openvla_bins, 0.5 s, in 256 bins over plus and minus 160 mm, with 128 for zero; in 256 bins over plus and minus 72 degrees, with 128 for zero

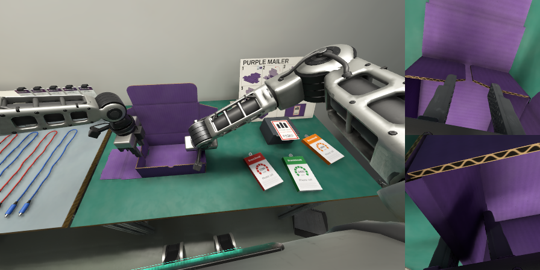R -7 53 583, -2 27 96, -100 9 -4, 28. L -242 52 526, 0 60 80, -8 -80 60, 41. Base. Head -9 50. Camera 520, 0 -65 -76

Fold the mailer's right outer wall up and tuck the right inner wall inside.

132 127 127 129 132 125 23 128 128 128 128 128 128 99 128 128 128 128 128
